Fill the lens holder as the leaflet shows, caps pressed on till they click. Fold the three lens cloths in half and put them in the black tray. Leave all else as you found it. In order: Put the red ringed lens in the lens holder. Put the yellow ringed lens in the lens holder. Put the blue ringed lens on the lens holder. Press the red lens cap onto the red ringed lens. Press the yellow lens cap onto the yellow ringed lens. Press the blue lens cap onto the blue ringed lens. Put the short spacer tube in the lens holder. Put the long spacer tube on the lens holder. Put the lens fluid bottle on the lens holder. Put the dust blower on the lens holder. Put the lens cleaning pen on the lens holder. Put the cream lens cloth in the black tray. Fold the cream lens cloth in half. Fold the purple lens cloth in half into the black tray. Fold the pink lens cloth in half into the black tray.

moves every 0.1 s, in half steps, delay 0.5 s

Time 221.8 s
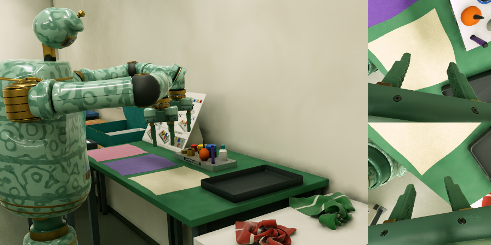C511 R478587604502600496600498493049e472535534 L492587654500600500598500480062e446529709

R480498522500536500500 L512500488500530500496
R483500525500536500500 L512500488500530500500
R484500528500536500500 L512498488501530498500
R484500528500536500500 L510498487501532498500
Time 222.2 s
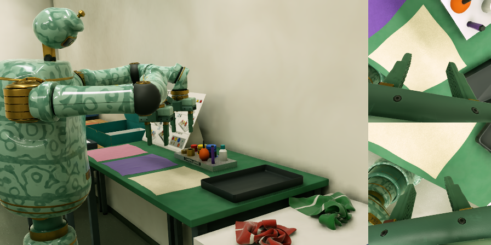C511 R473587608500600500594500466049e471538536 L495587652500600500590500457059e448531707

R483498530500536500500 L510498487500532500496
R485498531500536500500 L510500487500530500500
R488500528500532500500 L510500487500526500500
R491500522500524500500e492514523 L507498490500520500500
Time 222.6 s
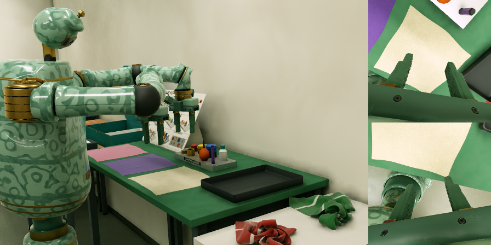C511 R469587613500600500581500441049e471540542 L498587649500600500578500437055e451532704

R493498517500516500500 L505498493500514500500
R494498508500508500500
R497500501 L499500497501502498500
hold
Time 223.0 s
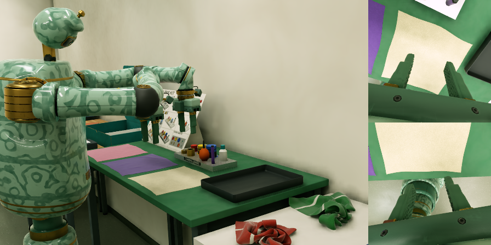C511 R466587620500600500562500422049e469542549 L500587646500600500561500421051e454534701

hold
hold
R500508500e506496496 L499508502e502506501
R500524500e510496496 L500524500499500502500e505524504
